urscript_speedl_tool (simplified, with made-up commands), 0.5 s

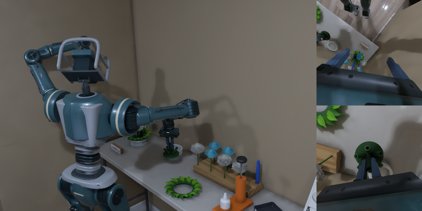R 29 896 1788, 4 100 2, -94 3 33, 13. L -440 462 1903, 0 100 0, -88 0 47, 110. Base. Camera 1037, -2 33 94, 100 5 0

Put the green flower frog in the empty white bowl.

right: speedl(in_tool([-0.103, 0.018, -0.029, 0.03, 0.00, 0.50]), a=5)
right: rq_move(255)
left: speedl(in_tool([0.000, 0.000, 0.000, 0.00, 0.00, 0.00]), a=5)
left: rq_move(0)
set_base([0.000, 0.000, 0.000])
